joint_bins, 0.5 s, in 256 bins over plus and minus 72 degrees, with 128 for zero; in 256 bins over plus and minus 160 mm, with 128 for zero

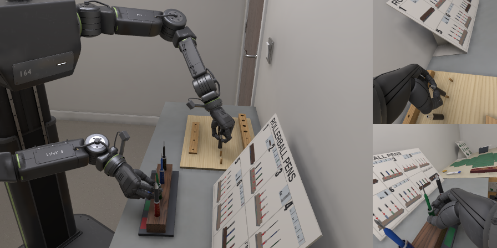R joints 31 21 -72 96 -26 -63 149, 542 13 72, 57 62 -53, 73 -68 0, 9, tips 13 29 104, 20 50 105, 6 51 106, -8 34 48, -18 34 44. L joints 84 62 -118 92 52 -27 51, 554 340 73, 0 0 -100, -99 13 0, 2, tips 15 -28 90, 16 -48 92, 6 -38 53, -8 -35 48, -18 -35 43. Torso joints 800. Base. Camera 977 -480 616, -51 73 -46, 81 58 2

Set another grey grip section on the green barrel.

128 128 128 128 128 128 128 0 128 128 128 128 128 128 128 128 128 128 128 128 128 128 128 130 114 139 148 112 88 170 0 128 128 128 128 128 128 128 128 128 128 128 128 128 128 128 129 128 128 128
